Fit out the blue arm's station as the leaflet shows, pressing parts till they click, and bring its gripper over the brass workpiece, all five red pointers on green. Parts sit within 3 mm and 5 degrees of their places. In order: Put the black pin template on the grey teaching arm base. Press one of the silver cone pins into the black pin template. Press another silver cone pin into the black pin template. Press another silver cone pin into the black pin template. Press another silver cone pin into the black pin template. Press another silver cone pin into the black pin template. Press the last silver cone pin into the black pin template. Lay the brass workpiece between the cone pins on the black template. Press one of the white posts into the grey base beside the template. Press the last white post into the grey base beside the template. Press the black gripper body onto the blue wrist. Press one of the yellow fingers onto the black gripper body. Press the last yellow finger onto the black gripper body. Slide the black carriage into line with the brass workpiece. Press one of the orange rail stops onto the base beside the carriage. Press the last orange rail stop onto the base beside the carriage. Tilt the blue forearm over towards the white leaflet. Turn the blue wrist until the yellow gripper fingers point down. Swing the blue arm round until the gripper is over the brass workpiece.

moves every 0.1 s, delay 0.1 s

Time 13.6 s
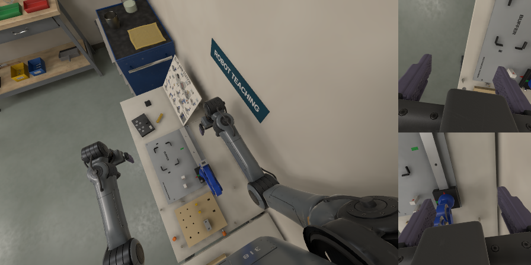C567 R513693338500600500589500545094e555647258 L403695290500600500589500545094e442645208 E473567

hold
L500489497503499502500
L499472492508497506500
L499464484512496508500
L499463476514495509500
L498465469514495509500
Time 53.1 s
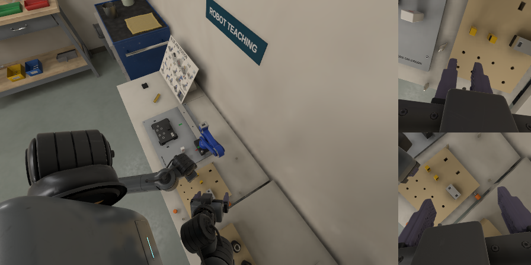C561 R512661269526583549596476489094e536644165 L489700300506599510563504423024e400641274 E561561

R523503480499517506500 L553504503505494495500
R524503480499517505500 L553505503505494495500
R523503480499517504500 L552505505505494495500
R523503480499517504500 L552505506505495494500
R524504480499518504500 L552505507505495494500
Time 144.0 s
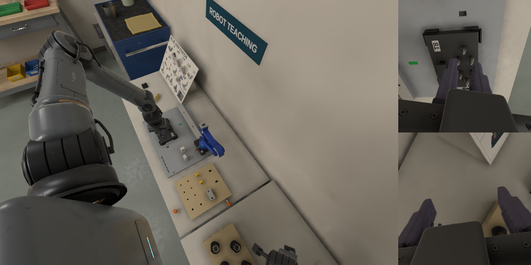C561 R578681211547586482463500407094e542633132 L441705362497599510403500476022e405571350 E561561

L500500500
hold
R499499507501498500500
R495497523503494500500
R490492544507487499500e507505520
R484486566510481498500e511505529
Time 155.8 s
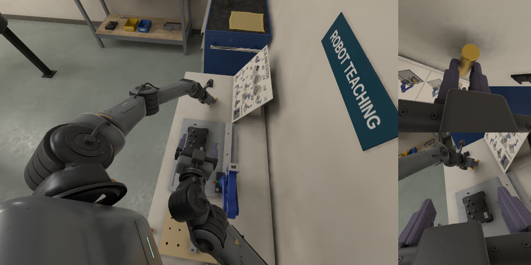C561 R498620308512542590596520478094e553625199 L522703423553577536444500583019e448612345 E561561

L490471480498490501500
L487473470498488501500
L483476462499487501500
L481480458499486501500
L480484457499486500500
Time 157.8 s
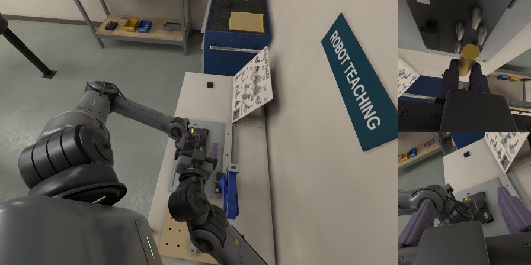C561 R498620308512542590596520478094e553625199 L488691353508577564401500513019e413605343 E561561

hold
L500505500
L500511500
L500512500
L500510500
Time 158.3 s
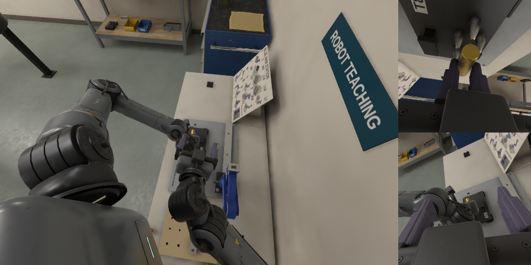C561 R498620308512542590596520478094e553624199 L488694353508577564401500513019e414605344 E561561

L499508500
L499506501
L500503501
L500502500
hold
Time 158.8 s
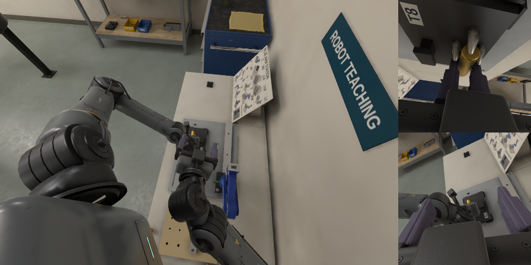C561 R498620308512542590596520478094e553624199 L488698353508577563401500513019e417604346 E561561

L500501500
hold
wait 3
L499499501
hold
hold
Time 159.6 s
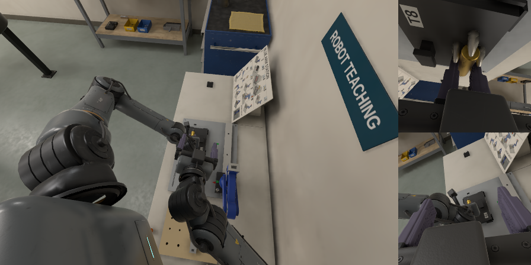C561 R498620308512542590596520478094e553625199 L488698353509577563401500513019e417603346 E561561

L499500500
hold
hold
L499501500500500500510
L499501500500500500507
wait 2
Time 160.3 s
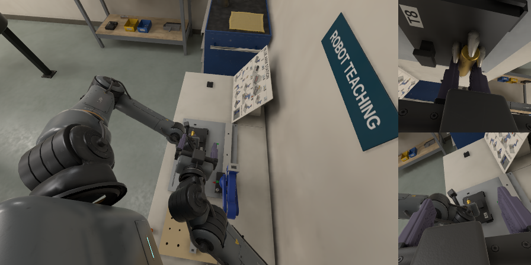C561 R498620308512542590596520478094e553625199 L488699353509577563401500513020e417603346 E561561

hold
hold
L501496499
L500489496
L500483495
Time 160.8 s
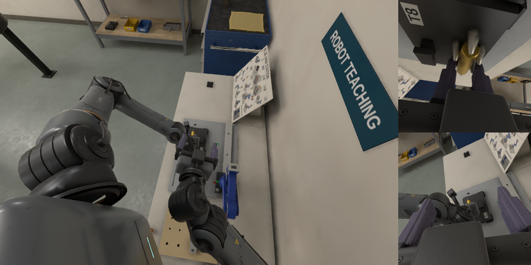C561 R498620308512542590596520478094e553625199 L488697353509577563401500513026e417603346 E561561

L500478496
L500475496
L500475497
L500476498e482534469
L499483500501500500500e489526474
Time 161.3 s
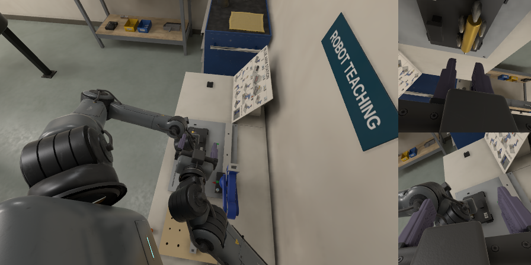C561 R498620308512542590596520478094e553625199 L488684350509577563401500514026e408610338 E561561

hold
L500498502
hold
hold
hold
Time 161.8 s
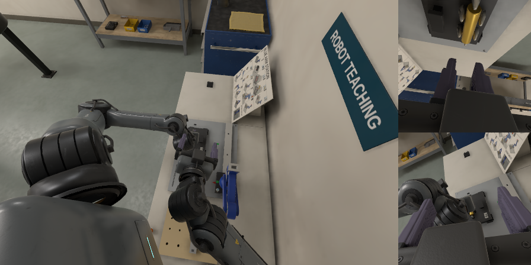C561 R498619308512542590596520478094e553625199 L488681350509577564401500514026e405617332 E561561

R500498500e501496501 L500498500e501499499
R500493500e501492501 L500494500e500495499
R500488500e500487500 L501488500e500488500
R500482500e499483500 L500482500e500483499
R500478500e498482500 L500477500e498485494
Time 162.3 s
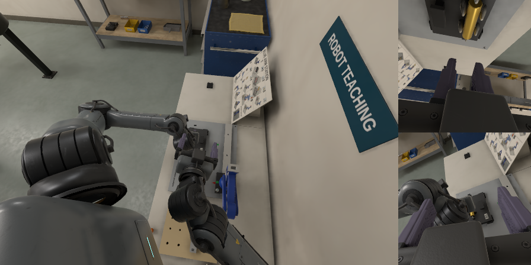C561 R498619308512542590596520478094e553624199 L488681350509576564401500514026e405617331 E561561

R500475500e496483500 L500475500e496490488
R500477500e497482500 L500478499e498487492
R500480500e500480500 L500480500e500481499
R500480501e500480500 L501480501e500480500
R500481500e500480500 L500481500e501480501
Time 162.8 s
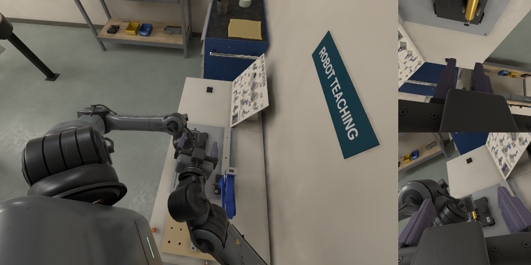C561 R498618308512542590596520478094e552626199 L488679351509576564401500514026e404621328 E561561

R500481499e500480500 L499481499e500481500
R500481500e501480500 L500481500e500480500
R500480501e500481500 L501480500e500482498
R500480500e499481500 L500479500e500482498
R500482500e501480499 L500481500e501478502
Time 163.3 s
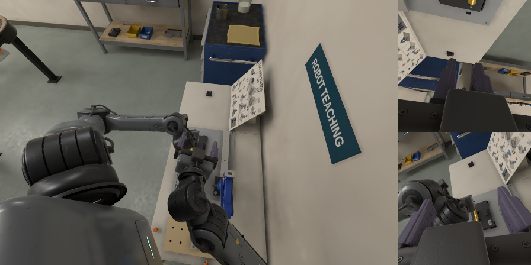C561 R498617308512542590596520478094e552626199 L488679350509577564401500514026e404621328 E561561

R500481500e500480500 L500481500e500479501
R500480500e500480500 L500480501e500480500
R500480500e500480500 L500481499e500479501
R500481500e501479500 L500481500e500479501
R500481500e501480500 L500481500e500480500
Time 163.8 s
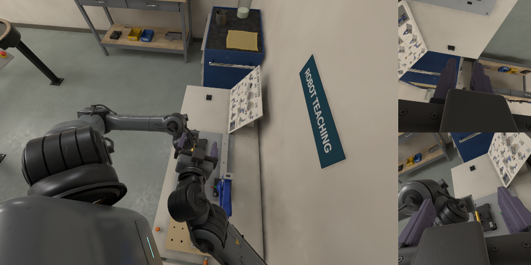C561 R498618308512542590596520478094e552627199 L488679350509577564401500514026e404621328 E561561

R500482500e501480500 L500482500e501478503
R500486500e503477499 L500486500e504470512
R500492500e504483499 L500492500e505476512
L500497501e502491505
Le499501499
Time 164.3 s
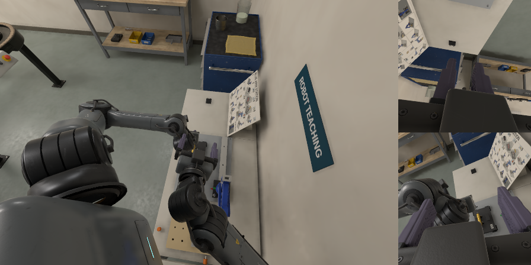C561 R498620308512542590596520478094e553624199 L488681350509576564401500514026e405617332 E561561

hold
hold
hold
L482499496497500501510
L467500489494500501500
L472510474493501501500
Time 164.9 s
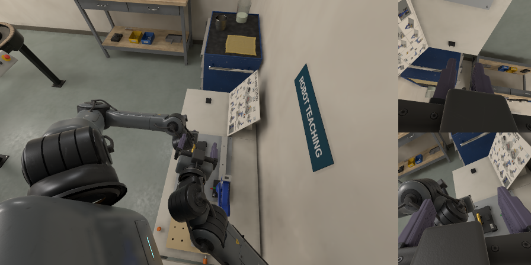C561 R498619308512542590596520478094e553624199 L485681350509578562401500514026e402616330 E561561

L490519464493501501500
L504526458493500501500
L511529458493500501500
L516529461492501501500
L518530463492501501500
